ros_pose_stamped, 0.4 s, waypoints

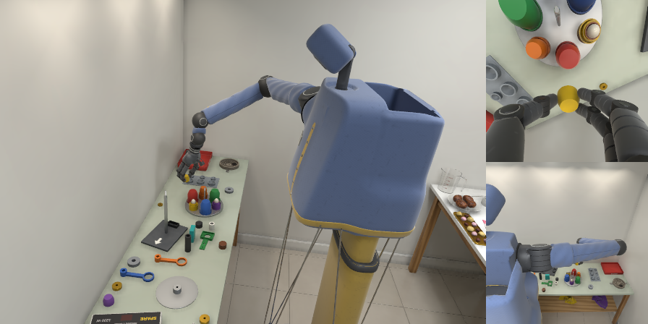R 665 -593 934, 24 -10 -96, 62 78 8, 31, tips 0 -27 175, 15 27 177, -15 25 178. Base. Camera 406 1218 1979, -3 -89 -46, -100 -1 8
pose: {position: {x: 0.6650, y: -0.5926, z: 0.9343}, orientation: {x: 0.328, y: 0.935, z: -0.006, w: 0.133}}
gripper: {position: 0.0308}
thumb: {thumb_x: 0.0000, thumb_y: -0.0271, thumb_z: 0.1754}
index: {index_x: 0.0152, index_y: 0.0272, index_z: 0.1771}
middle: {middle_x: -0.0152, middle_y: 0.0251, middle_z: 0.1777}
base: {forward: 0.0000, left: 0.0000, turn_left: 0.000}

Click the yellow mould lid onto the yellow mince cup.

pose: {position: {x: 0.6121, y: -0.4913, z: 0.9387}, orientation: {x: 0.482, y: 0.866, z: -0.029, w: 0.126}}
gripper: {position: 0.0162}
thumb: {thumb_x: 0.0000, thumb_y: -0.0050, thumb_z: 0.1668}
index: {index_x: 0.0152, index_y: 0.0095, index_z: 0.1715}
middle: {middle_x: -0.0152, middle_y: 0.0071, middle_z: 0.1711}
